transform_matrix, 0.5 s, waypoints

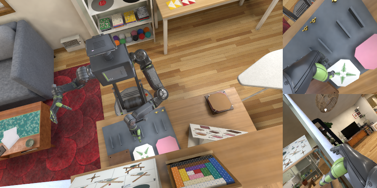R 317 -399 1210, 79 61 -8, 60 -73 32, 96, tips 15 -12 123, 21 106 124, 4 106 125, -13 107 122, -28 104 102. L 571 38 949, 84 -1 -54, 54 -2 84, 8, tips 15 -31 125, 15 -64 126, 6 -44 74, -10 -40 66, -22 -39 60. Base. Camera 806 167 2226, -42 -2 -91, 25 96 -14
right matrix: -0.141 0.600 0.787 0.317 0.299 -0.732 0.612 -0.399 0.944 0.322 -0.076 1.210; gripper: 0.096; thumb: 0.015 -0.012 0.123; index: 0.021 0.106 0.124; middle: 0.004 0.106 0.125; ring: -0.013 0.107 0.122; little: -0.028 0.104 0.102
left matrix: 0.015 0.543 0.839 0.571 1.000 -0.016 -0.008 0.038 0.009 0.839 -0.544 0.949; gripper: 0.008; thumb: 0.015 -0.031 0.125; index: 0.015 -0.064 0.126; middle: 0.006 -0.044 0.074; ring: -0.010 -0.040 0.066; little: -0.022 -0.039 0.060
base: 0.000 0.000 0.000

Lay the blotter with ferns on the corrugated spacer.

right matrix: -0.142 0.600 0.787 0.317 0.300 -0.732 0.612 -0.399 0.943 0.324 -0.076 1.210
left matrix: 0.054 0.501 0.864 0.593 0.998 -0.038 -0.041 0.034 0.013 0.865 -0.502 0.888; gripper: 0.007; index: 0.016 -0.063 0.125; little: -0.021 -0.039 0.060
